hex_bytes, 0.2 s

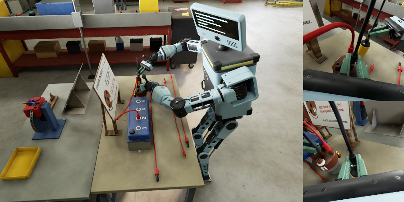R -125 903 1467, -68 42 -60, -67 0 74, 16. L -98 904 1299, -49 41 77, 84 0 54, 16. Base. Camera 1083, -1 64 77, 100 1 0

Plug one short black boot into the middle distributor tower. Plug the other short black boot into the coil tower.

7C27FF81E800800800FED7CC800817800800800FF7800800800
